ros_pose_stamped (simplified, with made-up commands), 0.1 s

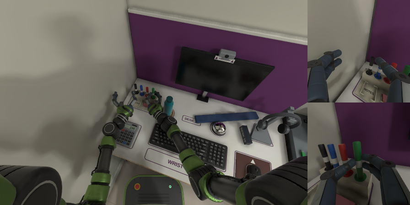R 656 2 844, 100 9 0, 9 -100 1, 11, tips 0 -15 144, 12 14 146, -12 14 146. L 597 172 923, 99 14 0, 14 -99 0, 81, tips 0 49 146, 12 -49 147, -12 -49 147. Base. Head 0 57. Camera 103 0 1599, 54 0 -84, 0 -100 0
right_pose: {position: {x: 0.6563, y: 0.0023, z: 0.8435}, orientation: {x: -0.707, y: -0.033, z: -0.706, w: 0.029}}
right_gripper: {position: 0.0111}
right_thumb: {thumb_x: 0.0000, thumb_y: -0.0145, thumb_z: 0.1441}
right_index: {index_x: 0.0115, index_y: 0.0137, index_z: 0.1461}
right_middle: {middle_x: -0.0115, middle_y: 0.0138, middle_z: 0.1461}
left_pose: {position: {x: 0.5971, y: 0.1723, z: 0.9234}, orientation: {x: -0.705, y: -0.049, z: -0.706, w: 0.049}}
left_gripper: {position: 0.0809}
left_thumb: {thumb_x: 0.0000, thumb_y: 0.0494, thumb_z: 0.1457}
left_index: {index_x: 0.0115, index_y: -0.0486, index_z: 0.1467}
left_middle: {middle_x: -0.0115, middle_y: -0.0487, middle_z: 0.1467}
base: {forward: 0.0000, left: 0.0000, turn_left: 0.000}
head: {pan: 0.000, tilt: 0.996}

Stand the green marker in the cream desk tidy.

right_pose: {position: {x: 0.6565, y: 0.0024, z: 0.8406}, orientation: {x: -0.708, y: -0.033, z: -0.705, w: 0.029}}
right_gripper: {position: 0.0000}
right_thumb: {thumb_x: 0.0000, thumb_y: -0.0032, thumb_z: 0.1398}
right_index: {index_x: 0.0115, index_y: 0.0025, index_z: 0.1418}
right_middle: {middle_x: -0.0115, middle_y: 0.0025, middle_z: 0.1418}
left_pose: {position: {x: 0.5969, y: 0.1722, z: 0.9236}, orientation: {x: -0.704, y: -0.049, z: -0.706, w: 0.049}}
left_gripper: {position: 0.0816}
left_thumb: {thumb_x: 0.0000, thumb_y: 0.0496, thumb_z: 0.1457}
left_index: {index_x: 0.0115, index_y: -0.0490, index_z: 0.1467}
left_middle: {middle_x: -0.0115, middle_y: -0.0492, middle_z: 0.1466}
base: {forward: -0.0001, left: -0.0001, turn_left: 0.000}
head: {pan: 0.001, tilt: 0.996}
